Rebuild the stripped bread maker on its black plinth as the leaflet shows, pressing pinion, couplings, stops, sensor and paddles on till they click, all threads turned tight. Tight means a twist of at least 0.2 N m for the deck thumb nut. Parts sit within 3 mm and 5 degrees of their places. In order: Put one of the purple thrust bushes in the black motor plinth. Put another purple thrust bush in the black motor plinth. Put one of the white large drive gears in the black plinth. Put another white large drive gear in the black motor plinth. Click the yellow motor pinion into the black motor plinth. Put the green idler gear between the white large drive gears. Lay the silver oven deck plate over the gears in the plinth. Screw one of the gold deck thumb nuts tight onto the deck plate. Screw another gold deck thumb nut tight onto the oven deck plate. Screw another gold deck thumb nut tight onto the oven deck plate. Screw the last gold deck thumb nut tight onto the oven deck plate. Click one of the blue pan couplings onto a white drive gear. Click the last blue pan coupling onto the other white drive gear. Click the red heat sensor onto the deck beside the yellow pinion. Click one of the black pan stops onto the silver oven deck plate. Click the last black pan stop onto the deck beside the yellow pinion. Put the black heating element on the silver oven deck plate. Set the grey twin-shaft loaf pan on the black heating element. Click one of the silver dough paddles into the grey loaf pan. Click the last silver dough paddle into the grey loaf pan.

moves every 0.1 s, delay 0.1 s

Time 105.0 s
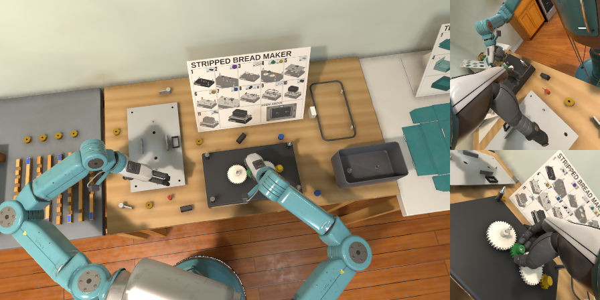C572 R521774324501600500470500595026t515526625i524567626m507567626e584737254 L432759312500600500401500511096t514531611i522375611m505377613e352730279

hold
Lt501502498
R500496500 L500501503t500493506i499506505m500507506
R500488500 L499503509500498500500t500488510i499512510m500512510
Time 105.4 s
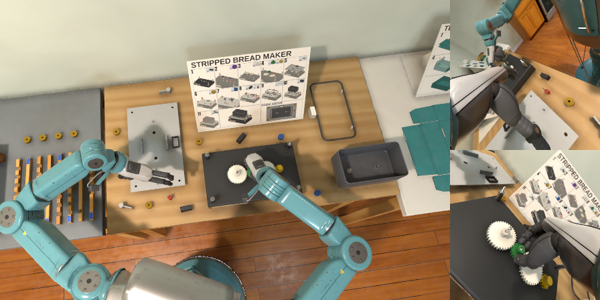C572 R521774324501600500470500595026t515526625i524567626m507567626e584737254 L432760313500600500401500511096t515535608i522372608m504371610e352730279

R506481494 L498506519500496500500i500512510m500512510
R515477485 L497509530500495500500t500491505i500512508m500511507
R526480475 L497512538500493500500t500495503m500506504
R533487468 L496514542500492500500t500496502m500504502
